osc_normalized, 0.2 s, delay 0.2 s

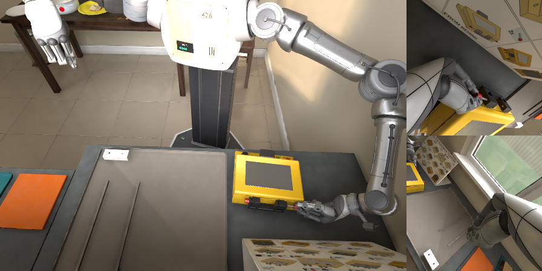R 485 -223 465, -1 -1 -100, 77 64 -1, 0, tips 17 41 133, 20 54 135, 6 48 74, -11 45 66. L 497 474 62, 1 -100 -6, -6 -6 100, 1, tips 16 -38 134, 17 -62 135, 7 -48 68, -11 -47 60. Base. Camera 908 275 836, -61 -20 -77, -30 95 0

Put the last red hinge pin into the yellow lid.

[0.000, 0.000, 0.000, 0.000, 0.000, 0.000, 0.99, 0.000, 0.000, 0.000, 0.000, 0.000, 0.000, 0.000, 0.000, 0.000, 0.000, 0.000, 0.000, -0.001, -0.007, 0.003, 0.000, 0.000, 0.000, 1.00, 0.000, 0.000, 0.000, 0.000, 0.000, 0.000, 0.000, 0.000, 0.000, 0.000, 0.000, 0.000, 0.000, 0.000, 0.000]
